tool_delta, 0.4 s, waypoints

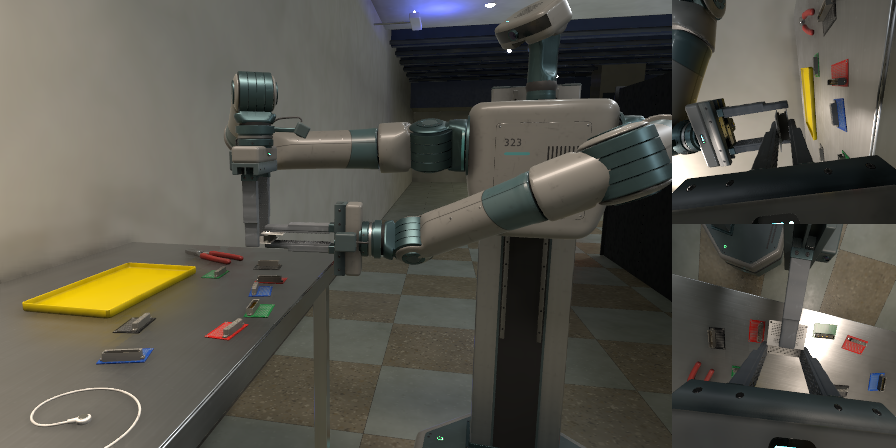R -146 167 851, -1 100 1, -12 1 -99, 59. L -118 165 846, -99 -1 12, -1 100 0, 18. Camera 274, 0 17 99, 100 0 0

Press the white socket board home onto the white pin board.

R500500496500501500488 L499496500499501499483
